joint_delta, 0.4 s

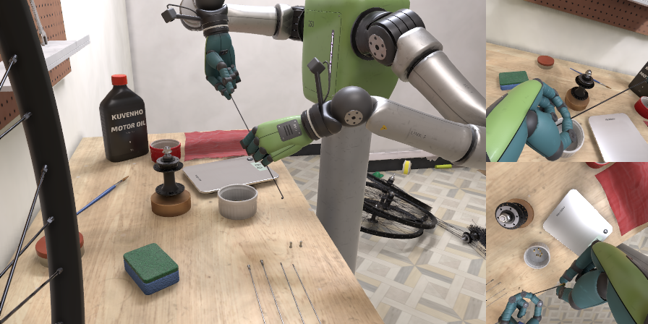R joints 95 8 -81 91 -77 84 -11, 441 164 252, -13 80 -58, 0 -59 -81, 0, tips 15 34 125, 17 52 126, 7 43 72, -10 41 64, -22 39 58. L joints -21 55 25 128 83 -52 41, 426 285 159, 11 -76 -64, -99 -14 -1, 0, tips 18 -39 106, 19 -51 108, 7 -44 68, -10 -42 60, -22 -40 54. Camera 743 1043 469, -33 -86 -38, -93 36 0

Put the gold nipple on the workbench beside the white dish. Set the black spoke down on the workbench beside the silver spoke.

R436471535320760570784504t500500499i498509499m500500502r500500502l500500501 Lt501498499i500502499m500500500r500500500l500500500
